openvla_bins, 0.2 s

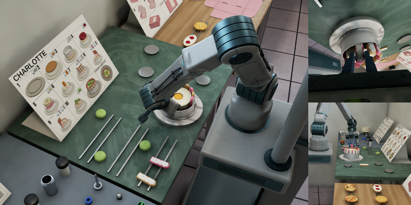R 58 3 1304, 29 9 95, -76 -58 29, 22. Base. Camera 1065, -1 -67 -74

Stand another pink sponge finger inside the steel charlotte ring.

128 133 135 128 129 129 51 128 128 128
